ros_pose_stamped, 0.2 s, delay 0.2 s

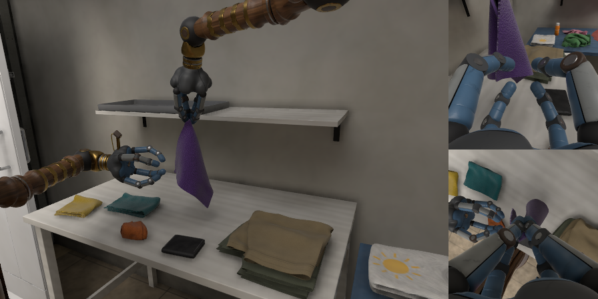R 637 -45 397, 24 28 -93, -26 -90 -34, 1, tips 0 -7 182, 9 2 183, 2 14 183, -12 -1 181. L 552 42 229, 27 -96 -7, -70 -25 67, 44, tips 0 32 179, 32 0 179, 0 -32 179, -32 0 179. Base. Camera -216 -629 545, 85 45 -25, 46 -89 -3
right_pose: {position: {x: 0.6373, y: -0.0455, z: 0.3974}, orientation: {x: -0.970, y: 0.149, z: -0.100, w: 0.162}}
right_gripper: {position: 0.0012}
right_thumb: {thumb_x: 0.0000, thumb_y: -0.0073, thumb_z: 0.1824}
right_index: {index_x: 0.0088, index_y: 0.0019, index_z: 0.1830}
right_middle: {middle_x: 0.0016, middle_y: 0.0136, middle_z: 0.1827}
right_ring: {ring_x: -0.0121, ring_y: -0.0009, ring_z: 0.1811}
left_pose: {position: {x: 0.5521, y: 0.0415, z: 0.2292}, orientation: {x: 0.703, y: -0.203, z: 0.359, w: 0.579}}
left_gripper: {position: 0.0438}
left_thumb: {thumb_x: 0.0000, thumb_y: 0.0318, thumb_z: 0.1787}
left_index: {index_x: 0.0317, index_y: -0.0001, index_z: 0.1790}
left_middle: {middle_x: 0.0000, middle_y: -0.0316, middle_z: 0.1791}
left_ring: {ring_x: -0.0317, ring_y: 0.0002, ring_z: 0.1790}
base: {forward: 0.0000, left: 0.0000, turn_left: 0.000}

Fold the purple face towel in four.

right_pose: {position: {x: 0.6373, y: -0.0455, z: 0.3975}, orientation: {x: -0.970, y: 0.149, z: -0.100, w: 0.162}}
right_gripper: {position: 0.0000}
right_thumb: {thumb_x: 0.0000, thumb_y: 0.0163, thumb_z: 0.1699}
right_index: {index_x: -0.0228, index_y: 0.0004, index_z: 0.1642}
right_middle: {middle_x: -0.0002, middle_y: -0.0179, middle_z: 0.1623}
right_ring: {ring_x: 0.0164, ring_y: 0.0001, ring_z: 0.1627}
left_pose: {position: {x: 0.5521, y: 0.0416, z: 0.2292}, orientation: {x: 0.703, y: -0.203, z: 0.359, w: 0.579}}
left_gripper: {position: 0.0443}
left_thumb: {thumb_x: 0.0000, thumb_y: 0.0313, thumb_z: 0.1785}
left_index: {index_x: 0.0321, index_y: 0.0000, index_z: 0.1791}
left_middle: {middle_x: 0.0000, middle_y: -0.0320, middle_z: 0.1793}
left_ring: {ring_x: -0.0320, ring_y: 0.0002, ring_z: 0.1792}
base: {forward: 0.0001, left: -0.0002, turn_left: 0.000}
